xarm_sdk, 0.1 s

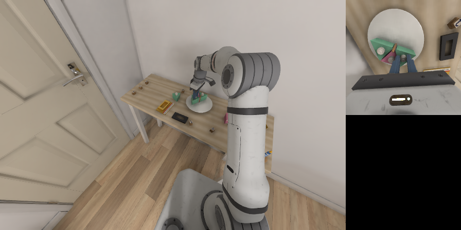R 587 314 883, 1 1 -100, -98 18 -1, 18. Base. Camera -9 184 1408, 56 28 -78, 45 -89 0
arm.set_servo_cartesian([587.1, 314.3, 882.9, -179.7, 0.4, -100.3])
arm.set_gripper_position(140)
base.move(0.0, 0.0, 0.0)

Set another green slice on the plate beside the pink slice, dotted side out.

arm.set_servo_cartesian([587.4, 313.6, 878.1, -179.6, 0.4, -100.3])
arm.set_gripper_position(125)
base.move(-0.2, 0.0, 0.0)
